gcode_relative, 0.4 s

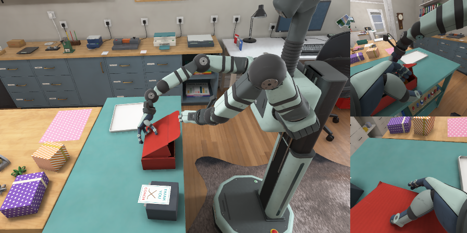R 636 35 100, -38 72 -58, 83 -1 -56, 81, tips 13 -7 103, 20 89 104, 5 89 105, -8 34 56. L 434 -1 189, -10 -70 -71, -98 17 -3, 45, tips 12 -10 104, 17 -68 105, 3 -68 105, -10 -67 102. Base. Camera 488 782 788, 2 -80 -60, -100 1 -4

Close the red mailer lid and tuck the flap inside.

T1 G91 G1 X-0.4 Y-0.3 Z0.2
T2 G91 G1 X4.6 Y-1.4 Z-24.5 A-0.3 B-3.1 C0.3 S45.6
